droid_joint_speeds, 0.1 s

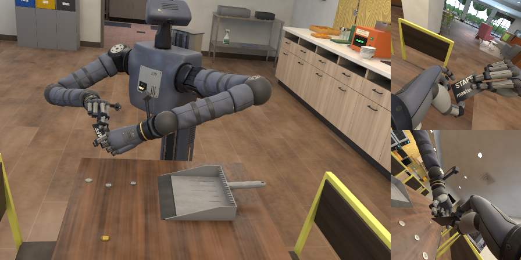R joints 59 24 -71 115 2 -26 46, 494 150 154, 54 65 -54, 10 58 81, 0, tips 15 39 124, 25 48 125, 8 50 125, -10 43 56, -22 42 51. L joints -51 112 38 112 156 -22 1, 505 191 122, -16 -79 -59, -99 17 4, 41, tips 15 -8 119, 15 -86 120, 6 -44 73, -10 -40 62, -21 -40 58. Torso joints 592. Camera 1246 1041 661, -76 -52 -39, -60 79 11

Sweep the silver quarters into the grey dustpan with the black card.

[0.00, 0.00, 0.00, 0.00, 0.00, 0.00, 0.00, 1.00, 0.000, 0.000, 0.000, 0.000, 0.000, 0.000, 0.000, 0.000, 0.000, 0.000, 0.000, 0.000, 0.000, 0.000, 0.000, 0.05, -0.02, -0.01, -0.04, -0.01, -0.07, 0.02, 0.56, 0.000, 0.000, 0.000, 0.000, 0.000, 0.000, 0.000, 0.000, 0.000, 0.000, 0.001, 0.013, 0.000, 0.000, 0.000, 0.000]
